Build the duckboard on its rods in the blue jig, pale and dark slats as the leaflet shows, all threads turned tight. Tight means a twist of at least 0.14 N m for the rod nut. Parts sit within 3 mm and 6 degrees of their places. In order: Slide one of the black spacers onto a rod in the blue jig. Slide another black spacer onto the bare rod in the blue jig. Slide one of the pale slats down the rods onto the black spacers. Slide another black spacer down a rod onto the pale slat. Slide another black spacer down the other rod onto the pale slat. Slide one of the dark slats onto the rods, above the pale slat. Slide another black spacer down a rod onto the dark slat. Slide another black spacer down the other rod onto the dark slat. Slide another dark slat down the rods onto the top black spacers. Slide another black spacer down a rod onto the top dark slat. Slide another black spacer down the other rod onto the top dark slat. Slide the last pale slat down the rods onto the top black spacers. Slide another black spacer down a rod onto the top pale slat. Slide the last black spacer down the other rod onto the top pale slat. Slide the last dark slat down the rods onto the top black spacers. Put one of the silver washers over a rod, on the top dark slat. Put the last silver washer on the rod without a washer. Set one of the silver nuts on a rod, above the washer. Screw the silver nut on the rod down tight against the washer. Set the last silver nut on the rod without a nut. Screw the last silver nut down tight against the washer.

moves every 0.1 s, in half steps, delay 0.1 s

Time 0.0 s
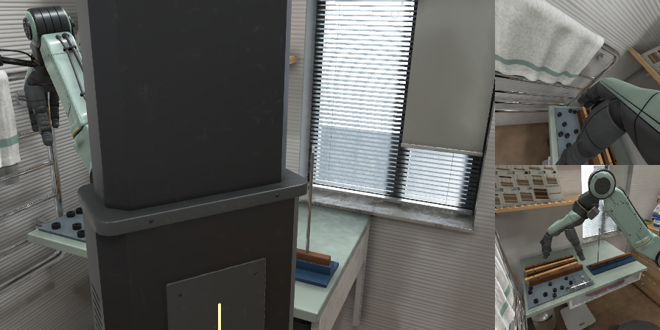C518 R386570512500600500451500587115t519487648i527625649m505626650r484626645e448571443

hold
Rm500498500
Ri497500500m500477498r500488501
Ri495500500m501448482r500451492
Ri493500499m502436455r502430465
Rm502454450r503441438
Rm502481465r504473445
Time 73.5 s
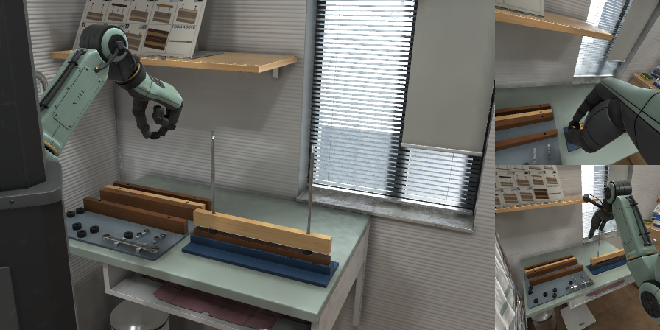C518 R448570522483593533588500547007t519537648i521574649m508554576r486552568e393572432

R586486502499518499500t501509498i501492498
R587494507499520499500t501508498i501493498
R583498508499522499500t501509498i501492498
R566498507499518499500i501491498
R544498506501512499500
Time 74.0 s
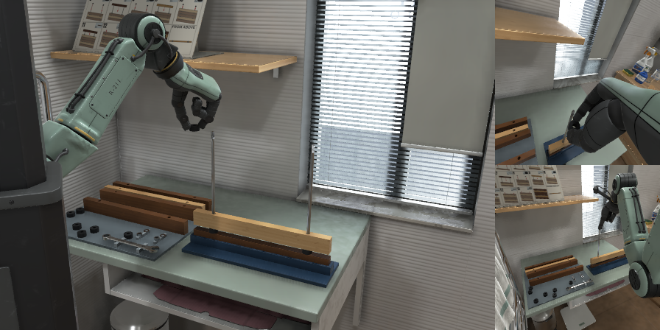C518 R473566523489593534595501530007t520537648i521574650m508554576r486552568e407570445

R522500504501506499500
Rt501508498i501492498
Rt501504499i501496499
Rt501503499m500500502r500499502
R500500503m500499503r500499503
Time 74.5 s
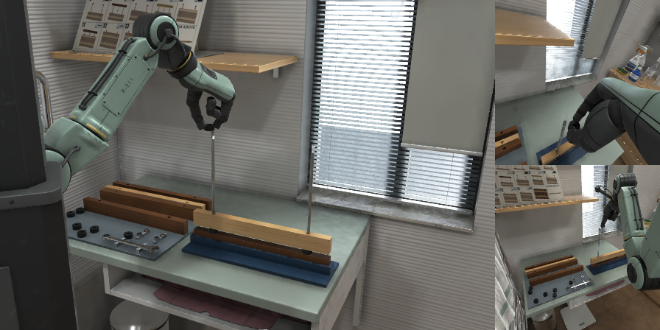C518 R478566523490593535596500526008t520537648i521574650m508554576r486552568e408570446

R502502514i500496499m500499504r500499503
R505504526r500499502
R506504527
R506504524
R502504514
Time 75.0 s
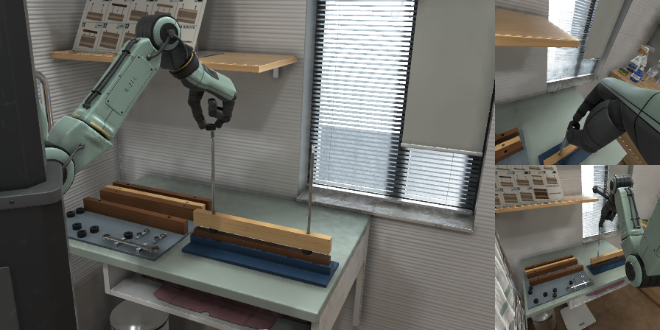C518 R479567528490593535597500526008t520537648i521574650m508553580r487550571e410569449

R500508503
R499512499
R500518500
R500536500
R500556500
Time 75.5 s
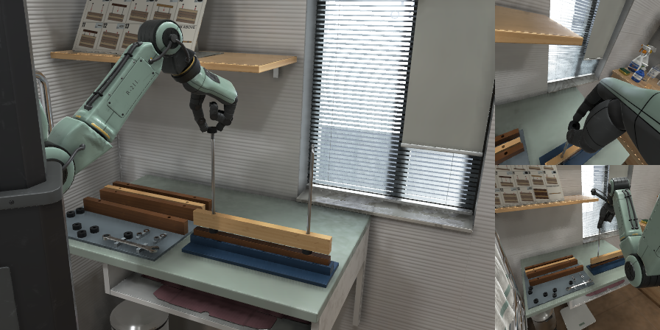C518 R479570529491593535597500526008t520537648i521574650m508553580r487550571e409570448

R500574500t500505499m500500501
R500586500t500506499i501494498m500501500
R499592499t500507499m500501499r500500499
R499592499i501492498m500501497r500501498
R500592500t501508498m500500497r500501497
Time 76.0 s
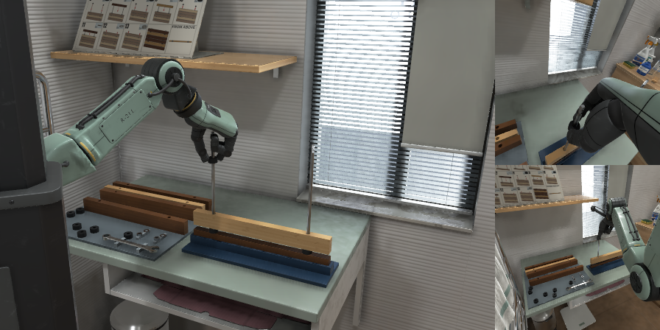C518 R479593529490593534596500527008t519537649i521574650m508554579r487550571e400572439

R500592500t501509497i501491497
R499590499m500500498
R499584499
R500564500t501509498r500501499
R500544500t501507499i501493499
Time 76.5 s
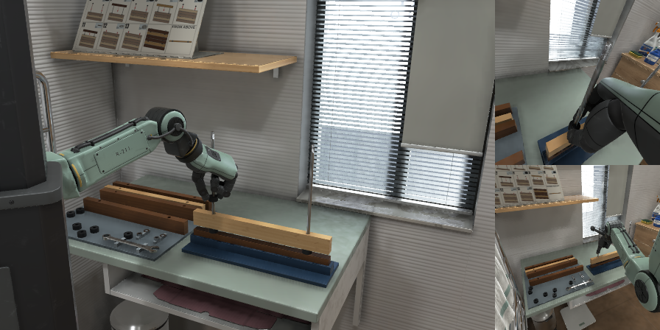C518 R479617529490593535596500526007t519537648i521574649m508554576r487551568e397572436

R500526500t500502500i500498500r500499500
R500510500t500500499i500501500r500499501
Rt500499499
R500500500t500499500
Rt500499500i500501499
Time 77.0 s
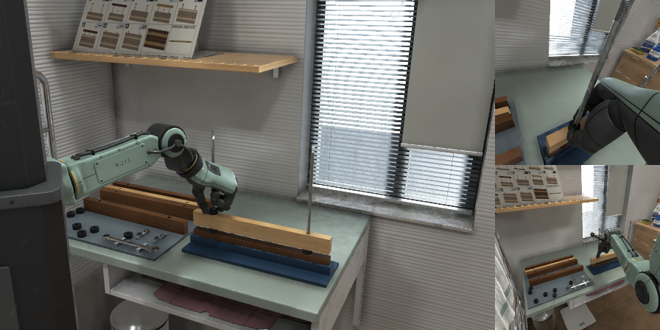C518 R479622530491593535596500526010t519536648i521576650m508554576r487551568e397572436

Rt500497500i499503500
Rt500495500i499506500m500498503r500499503
Rm500497505r500499506
Ri500504500m499501508r500499506
R502496490m499501509r500499506
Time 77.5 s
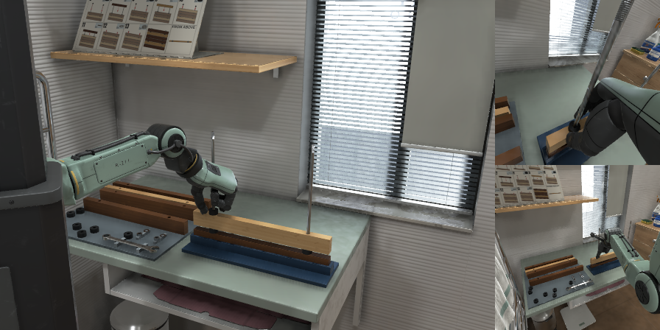C518 R479622530491593535597500526016t519531648i520581650m509552579r487550571e397572436

R508486468m500500503r500499505
R511478450500502500500m500500503r500499504
R502476449500506500500m500500503
R482482462500510500500m500500503
R454488485499516501500m500500503r500500501
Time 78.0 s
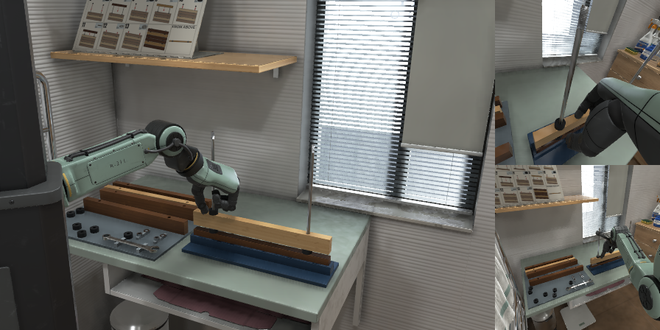C518 R480617519492593535597500523018t519530648i521583650m508552587r487548579e391572430

R430492504499522501500
R419498518499524499500
R418504523500522500500
R418512529500518500500
R418520535500516500500
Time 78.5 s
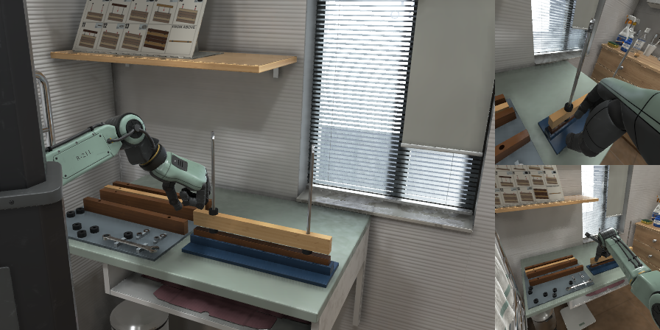C518 R460617522500593536600499503018t519530648i521583650m508552589r487548580e388572422

R416528542500514503500
R416534544500512503500
R414536546500510503500
R412534543500508503500
R411534539
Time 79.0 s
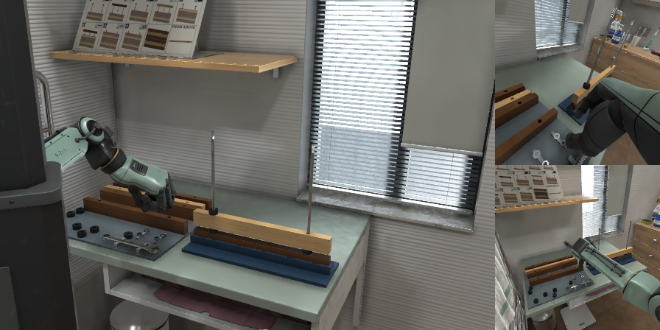C518 R440624533504593536600499490018t519530648i521583650m508552589r487548580e391572426

R407534534
R405532530
R405530527499494501500
R406530524498492504500
R408528522498492504500
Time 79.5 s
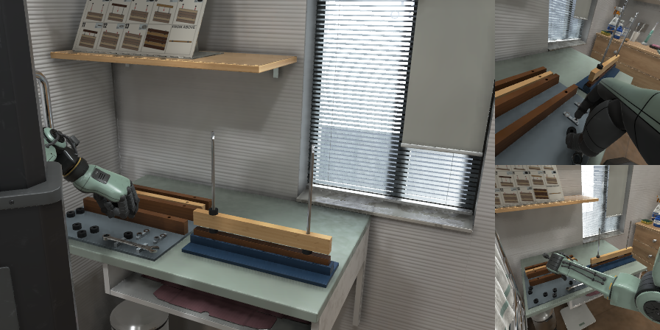C518 R412633542505593536600498490018t519530648i521583650m508552589r487548580e391572437

R421524518500492503500
R441518513500492503500
R466510507
R487504504
hold
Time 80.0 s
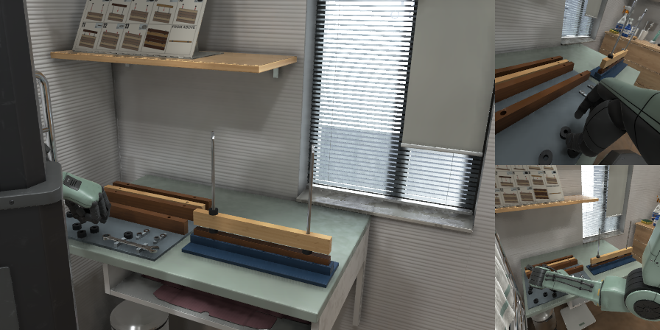C518 R396638546502593536600499495018t519530648i521583650m508552589r487548580e389572442

hold
R500502503
R498514510
R499526517
R501526516
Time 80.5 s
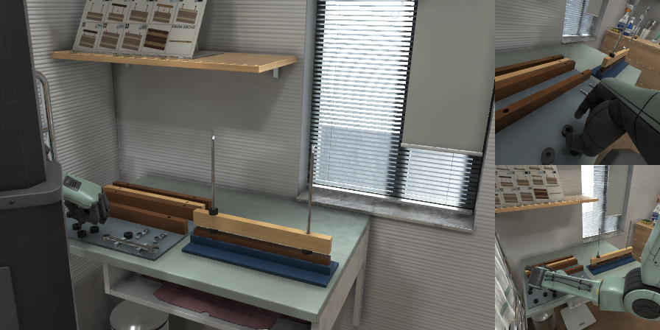C518 R396640548502593536600500495018t519530648i521583650m508552589r487548580e388571444

R501520507
R499516501t501504500i500497500
R499514499t501507500i500493500
Rt501510501i501490501
R500502500t500501500i500499500
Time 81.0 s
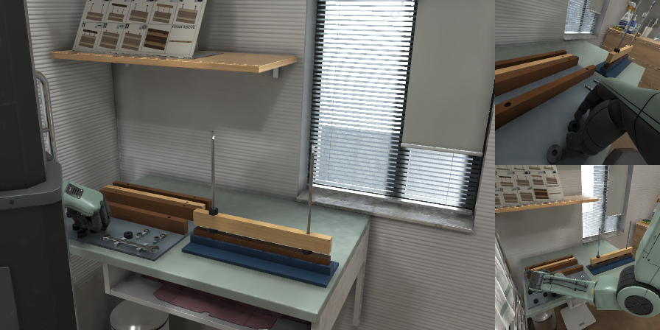C518 R396645549501593536600500495012t519534648i521578650m508552589r487548580e388571446

Rt500507498i500495498m500500498r500500498
Rt501511497i501491497m500500496r500500496
R501504499499500499500t501513497i501490498
R501502499m500500496r500500496
R503498500m500500496r500500497
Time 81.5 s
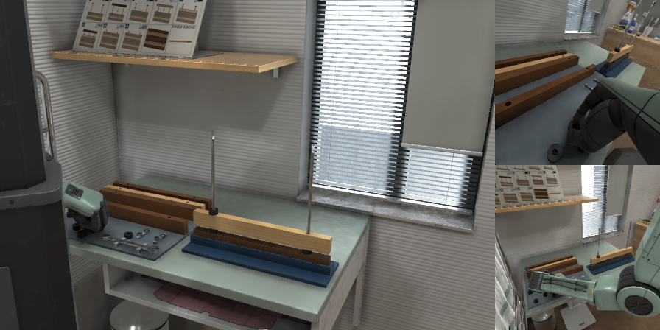C518 R396645549501593536600500496007t520537648i521574649m508552586r487549576e387571446

R504470499m500500496r500500497
R510440496t500508498i501493498m500500496r500501497
R532428484500504500500t501507498m500500496r500501497
R555428474500506500500t501508498m500500496r500501497
R569434466500506500500t501509498i501491498m500500497r500501497
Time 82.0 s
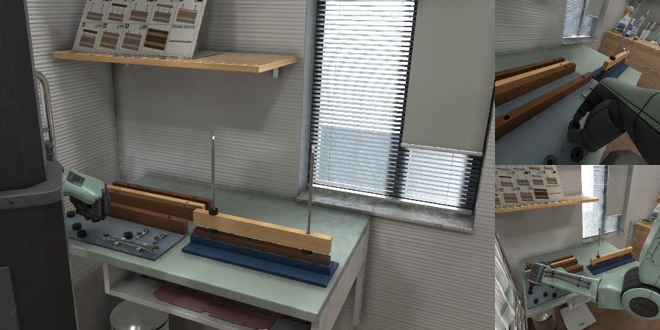C518 R399635548502593536600500494006t519538648i521575650m508553580r487549571e389572442

R578436464500506500500t501510498m500501497
R581438461500508500500i501491497r500501498
R581438461500508497500r500502498
R580438460500508497500
R580438460500508497500
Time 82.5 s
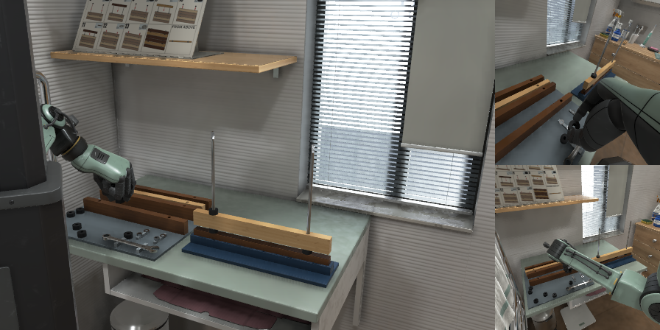C518 R422615536504593536599501488007t519538649i521574650m508554576r487552567e392572429

R578440458499508499500
R578440458499508499500
R578438455500508497500
R577440454500508497500
R577440454499508499500
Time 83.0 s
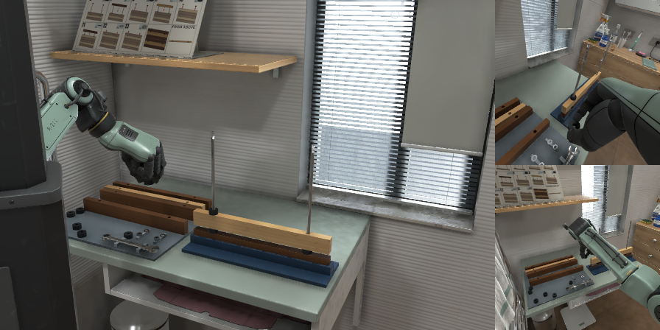C518 R444598524506593535598501482007t519538649i521574650m508554576r487552567e391572426

R577440451499510499500
R577440451500510497500
R577442451500508497500
R578444452
R583446454499504499500
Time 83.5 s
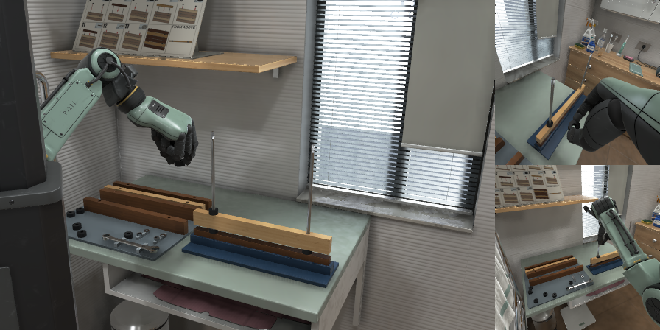C518 R465582510508593535597501475007t519538649i521574650m508554576r487552567e392572430

R587450458499502499500
R592456464499498499500
R599464469499494499500
R602470475499490499500
R603476482500486497500
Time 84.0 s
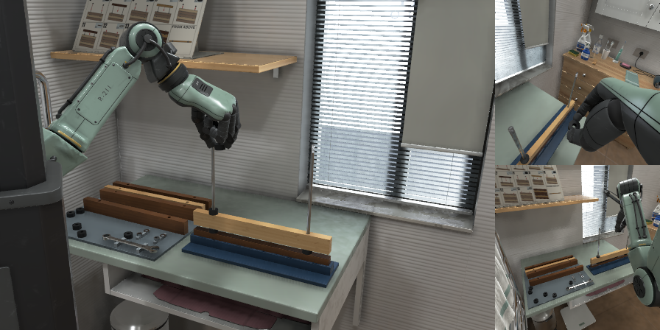C518 R487571500508593535597501477007t519538649i521574650m508554576r487552567e401572439

R607484489500482497500
R609492495499480499500
R609494498500478500500
R606496500501478499500
R598496500500480497500
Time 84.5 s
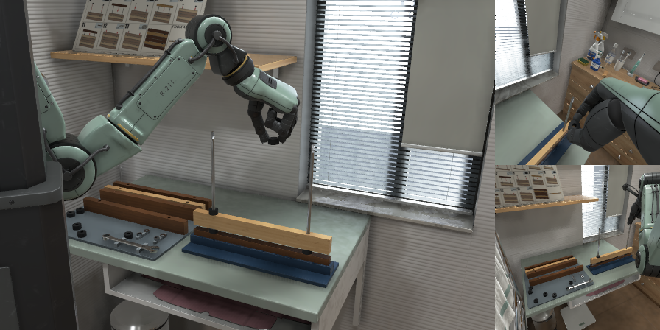C518 R519567497500594535600501497007t519538649i521574650m508554576r487552567e428565446

R574498500500484497500
R548498502503490497500
R524498502
R507500502500498497500
Rt502508498i501493498
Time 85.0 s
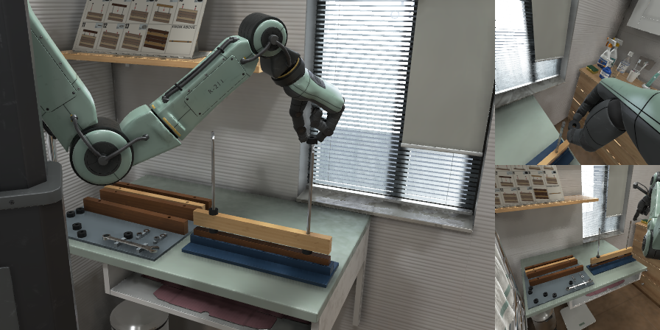C518 R534566497497593536600500508007t519538649i521574650m508554576r487552567e438560446

Rt502505499i501496499r500499501
R498500504t501504499i500497499m500500502r500499502
R501502516m500500503r500498503
R505504526m500499504r500499503
R504504529
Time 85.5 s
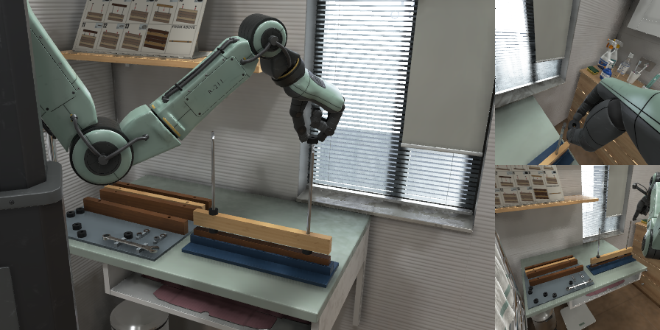C518 R534566499497593536600500509007t520538649i521575650m508553578r487550569e438560447

R503506524
R501508513
R500508503
R500512500
R500518500
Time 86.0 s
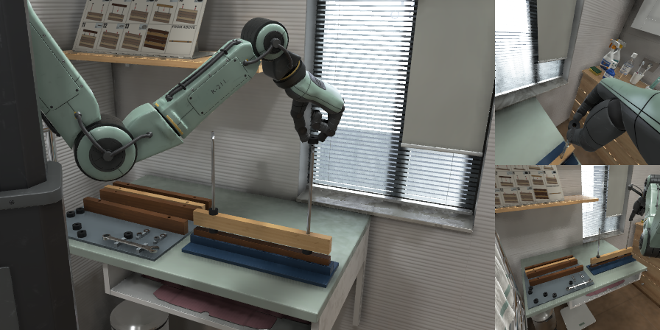C518 R535568503497593536600500509007t520538649i521575650m508553580r487550571e438560449

R500536500
R500556500
R500574500
R499586499i500495499r500500501
R499590499t500506499i501494499
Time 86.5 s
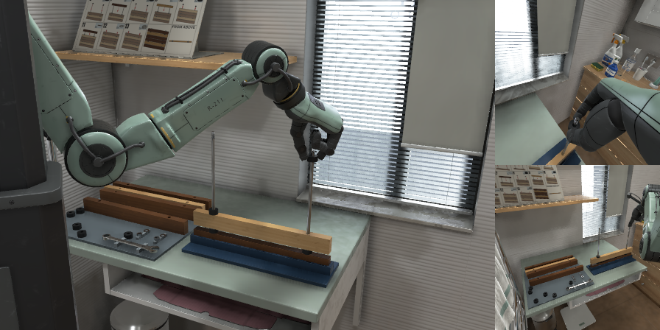C518 R535581503497593535600500509007t520538649i521575650m508553580r487550571e434562447

R500592500t500507498i501493498m500501499r500500499
R500592500t501508498i501492498m500501498r500501497
R497592500500502500500i501491498m500501497
R499588499t501510497i501490497r500501498
R500582500m500500498
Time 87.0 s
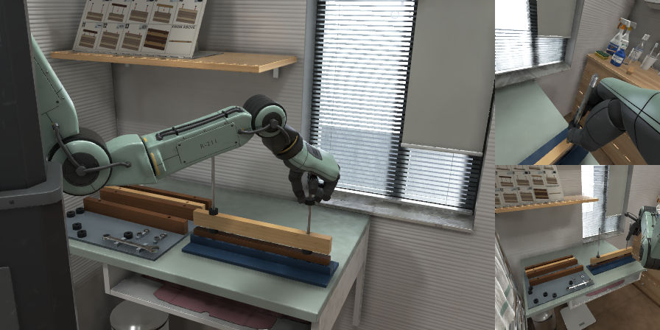C518 R535609503496593535600501509007t519538649i521575650m508554577r487551569e428565445

R500566500r500500499
R499546501t501507498i501493498
R499524501t500502500i500498500
R499510499t501500500i500501500m500500501r500500501
Rt500499500
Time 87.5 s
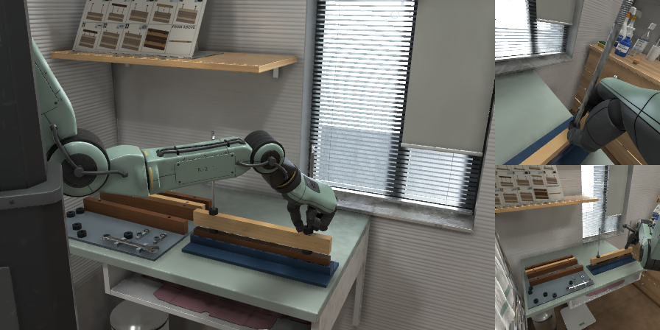C518 R535622503497593535600500508008t519537649i521575650m508554576r487551568e427565444

Ri500501500
Rt500499500
Rt500497500i499503500
Rt500493500i499506500m500500502r500499503
Rm500501505r500498506
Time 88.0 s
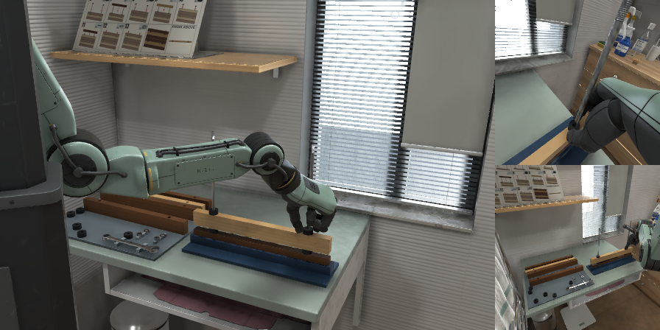C518 R535622503497593535600500508012t519535649i520578650m508554577r487551569e427565444

Rm500500506r500499506
Rr500499506
R502490479m500497506r500499505
R504480451t500502500i500499500m499499507r500499504
R494476443500498500500
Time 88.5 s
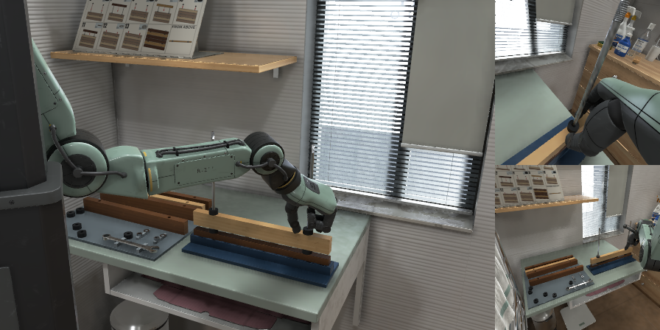C518 R535621501497593535600500508019t519530649i520583650m508553584r487549577e427565444

R479478457499494499500t501505499i501495499m500501501r500499500
R453484481496488498500t500502500i500497500m500500501r500500501
R426490505494484497500t500502500r500500501
R406494519494482497500t500498500i500501500m500500501
R397494521493480495500t500499500i500499500
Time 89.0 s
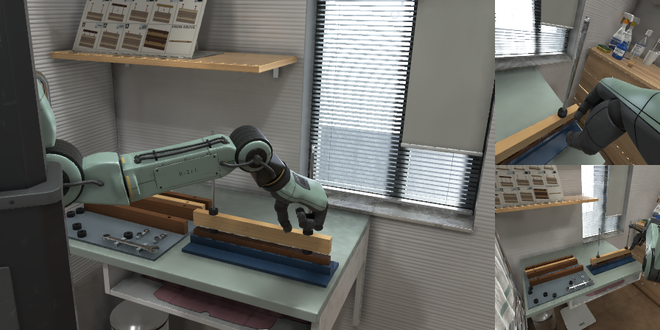C518 R523616493496595532598498518013t520533648i520580650m508552589r487549580e412570438

R396494525493478495500
R397496530493478498500
R398498534493478498500
R399500538494476497500
R400504542494476497500
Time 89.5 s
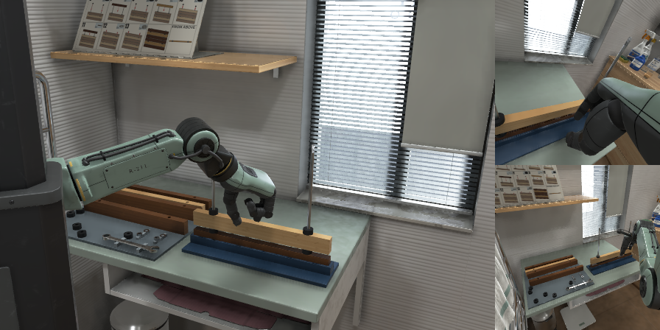C518 R494615501495597524593496537014t519532648i520579650m508552590r487549580e394572432

R403506548494478497500
R406508551494478497500
R408508557494478497500
R412510561493478498500
R412514564493478498500
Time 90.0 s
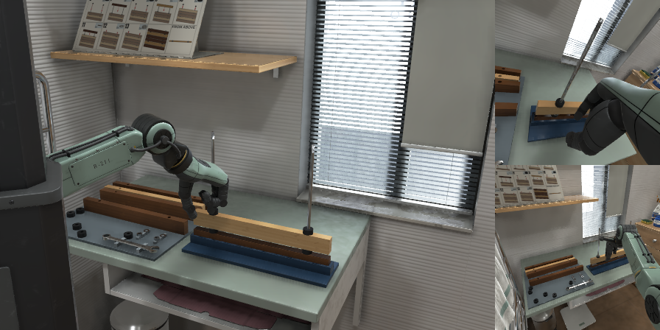C518 R469617515495598517583495556014t519532648i520579650m508552590r487549580e387572426

R415516567494480497500
R419516569496480498500
R423518573496478498500
R424520577494480497500
R429520579494480497500
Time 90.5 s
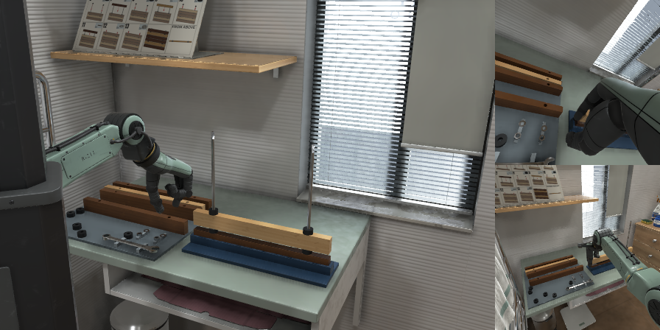C518 R448621531496599510572496570014t519532648i520579650m508552590r487549580e390572427

R430522580496480498500
R433522583496480498500
R436522584494480497500
R437522582494482497500
R439522578496482498500
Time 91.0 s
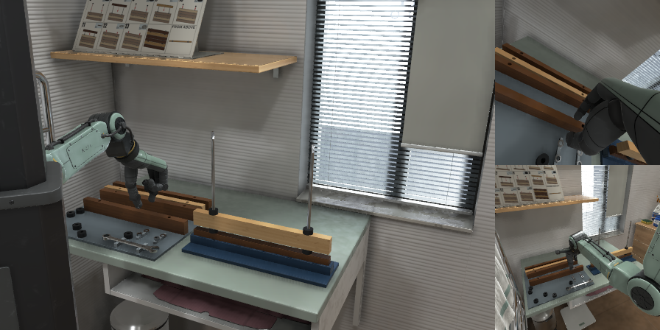C518 R428627556499600502556499583014t519532648i520579650m508552590r487549580e395571445

R451516562499486499500
R467510544499490499500
R483506523500494500500
R494502508
hold
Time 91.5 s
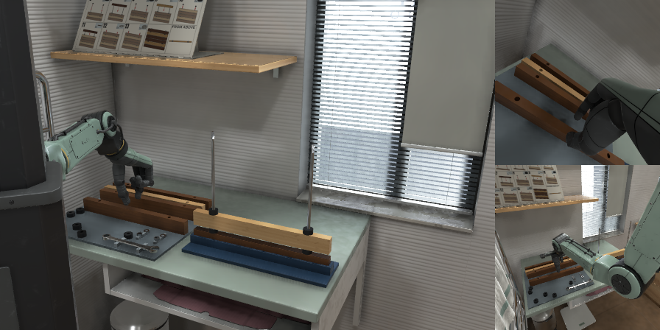C518 R419631568500600499548500588014t519532648i520579650m508552590r487549580e396570454

R500498500
R500500500
R500514500
R500530500
R500532500
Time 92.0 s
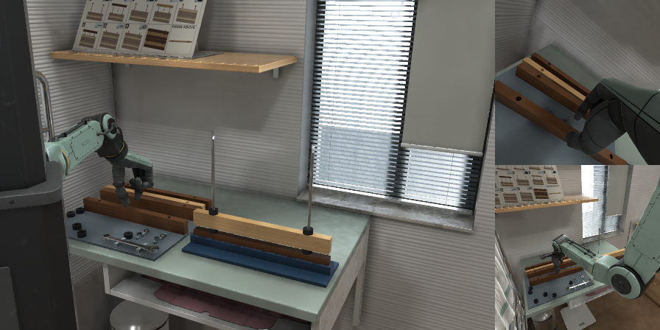C518 R418634568500600500548500588014t519532648i520579650m508552590r487549580e396570455

R500528500i500499500
R500524500t500504500i500496500
R499524499i500495500
R500516500t500504500i501495500
Rt500503500i501495500
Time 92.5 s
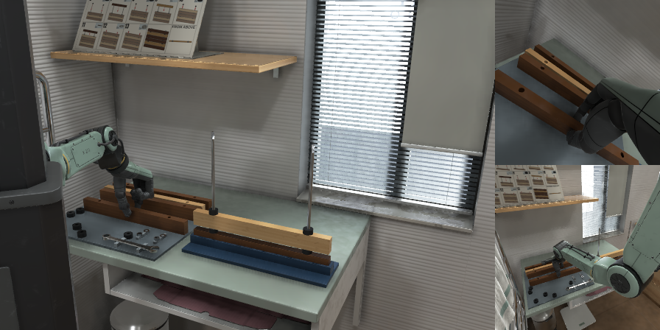C518 R418641568500600500548500588008t520536648i521575650m508552590r487549580e396569455

Rt500503500i501495500
Rt500499500i500495500
Rt500504499i500495498m500500499r500500499
Rt501512497i502489496m500500497r500500496
Rt502519495i503484494m500499496
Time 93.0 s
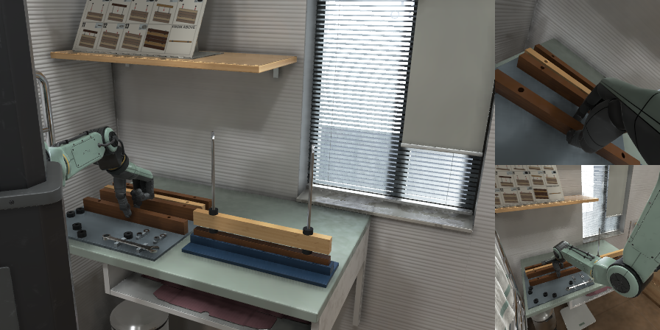C518 R419641568500600500548500588006t520536649i521571650m508552589r487549579e396569455

Rm500500496r500500496
Rt501518495i502483494m500500496r500500497
Rm500500496r500500497
Ri503483494m500500496r500500497
R500498500m500500496r500501497
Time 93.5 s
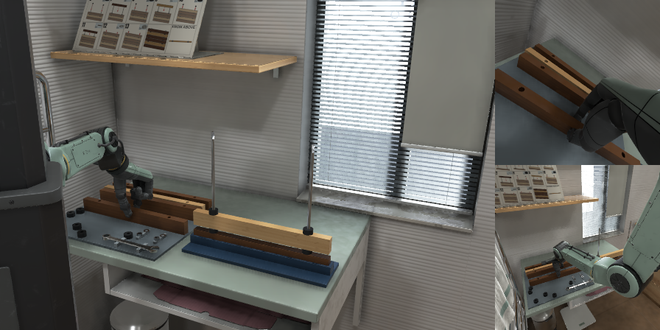C518 R418641568500600500548500588005t520538649i521571650m508552583r487549574e396569455

R500472500
R501438499m500500496r500501497
R503412492
R509404481500502500500m500501497r500501497
R519408464500504500500
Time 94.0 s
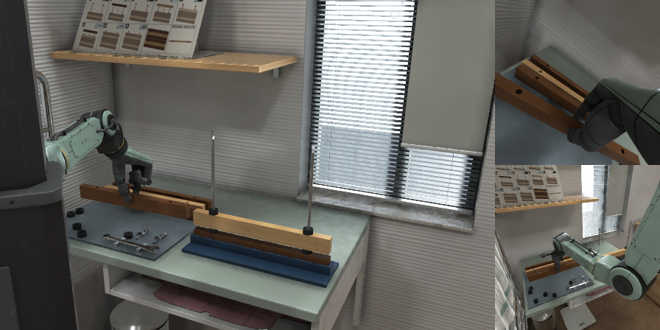C518 R420624566500600501548499588005t519538649i522571650m508553577r487550569e395570452

R529414446497506500500
R535416438497506500500
R535416438499506501500
R540418437499506501500
R545420440497506500500t503517495m500501500r500501500
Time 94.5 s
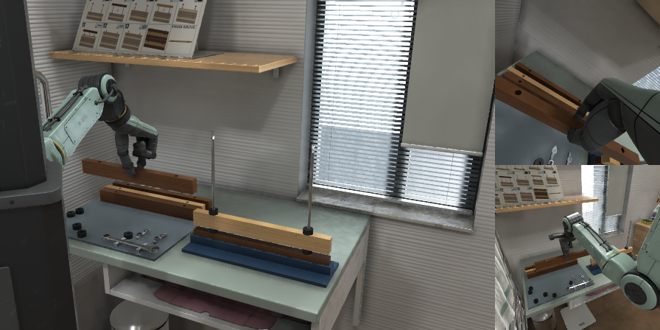C518 R428601550500600501553499585005t519538649i522571650m508553576r487551568e395572443

R553422443497506500500
R560424447
R569428451499502499500
R574432454499502499500
R581436458497502500500
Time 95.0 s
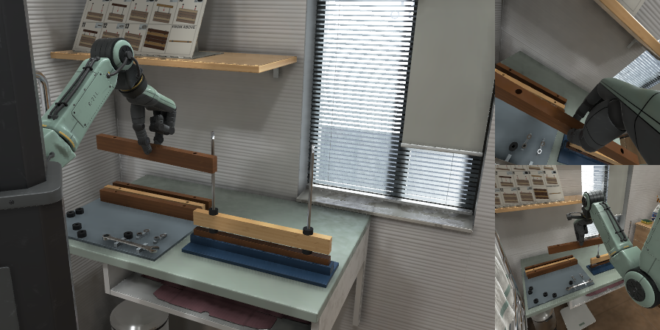C518 R443583537500600501555499583005t519538649i522571650m508554576r487552568e398572443

R585440463
R589442464
R589444464
R589444464t504517494
R589444464
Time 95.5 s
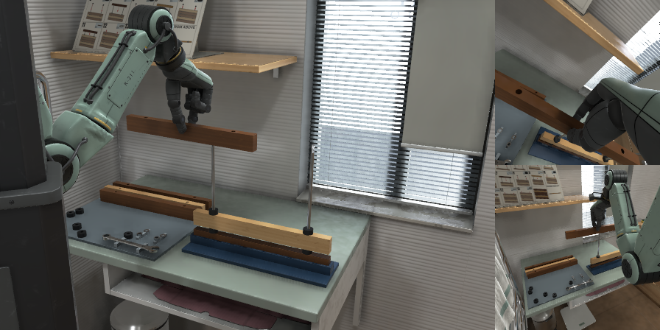C518 R467567526500600500556500583005t519538649i522571650m508554576r487552568e410569451

R588444466
R589446467
R589460476499498499500
R587480485499494499500
R582508501500490500500
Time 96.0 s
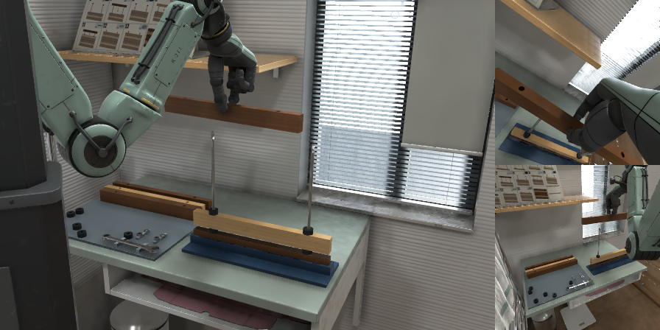C518 R494554517500600500554501584005t520538648i522571650m508554576r487552568e433560458

R576530515500488500500
R561536520500488497500
R543530517500492497500
R522516509501496499500
R506504503
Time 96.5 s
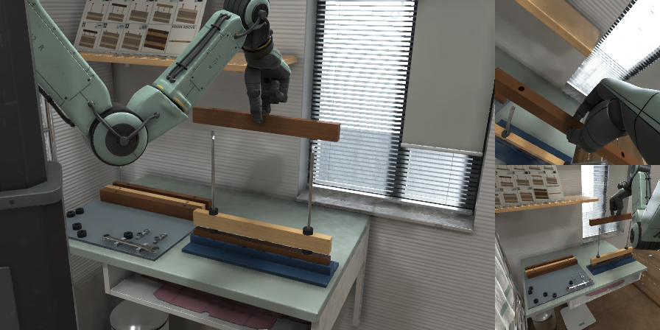C518 R509561521499600499546501589005t520538648i522571650m508554576r487552568e440556458

hold
hold
R491504487503500494500
R485508475503498492500
R488508481
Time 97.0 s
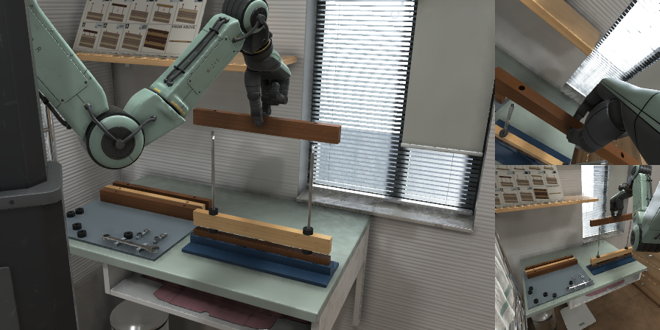C518 R508563519502600501546499589005t521538648i522571650m508554576r487552568e439557457

R495506494
R500510500
R501514501
R500512500
R497508500
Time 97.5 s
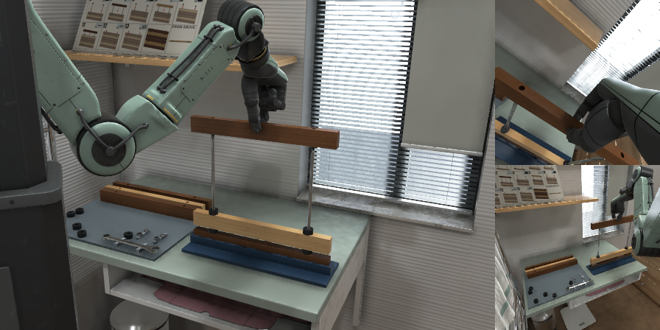C518 R507566518503600501545498589005t521538648i522571650m508554576r487552568e435560454

R497504500
hold
hold
R501522499501500501500
R501548499
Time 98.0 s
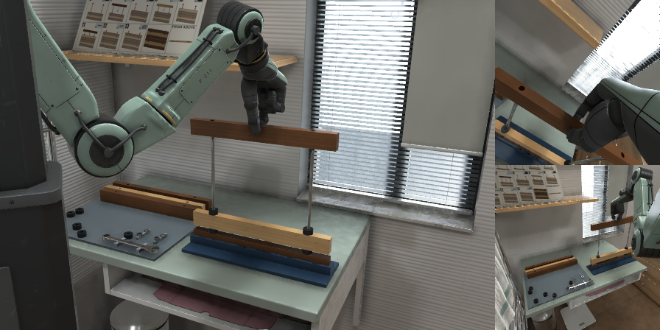C518 R507568518503600501545498589005t520538648i522571650m508554576r487552568e434561454

R501576499
R500596500500500500500
R499606499
R500608500
R500606500
